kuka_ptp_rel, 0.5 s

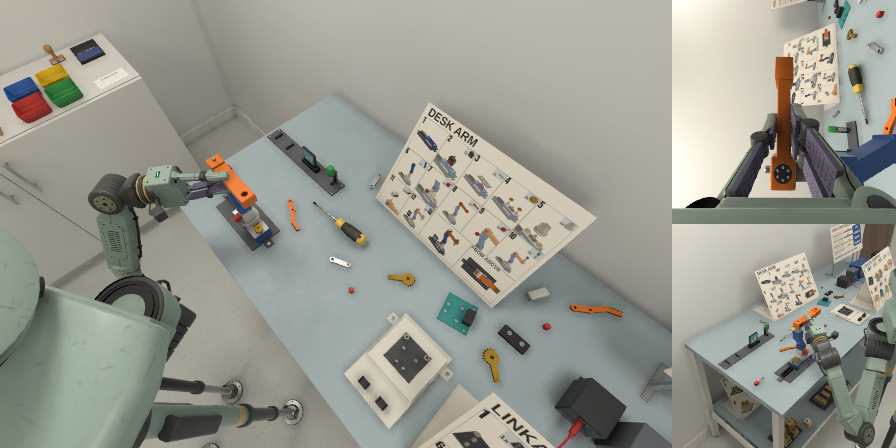R joints -81 45 40 141 57 67 104, 536 -26 246, 37 -93 2, -2 -3 -100, 15. Torso joints 591. Base. Camera 195 -415 795, 47 18 -86, 28 -96 -5

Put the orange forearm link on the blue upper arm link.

PTP_REL {A1 -0.66, A2 -2.39, A3 1.18, A4 0.58, A5 0.87, A6 1.23, A7 1.12}
GRIP(0.3)
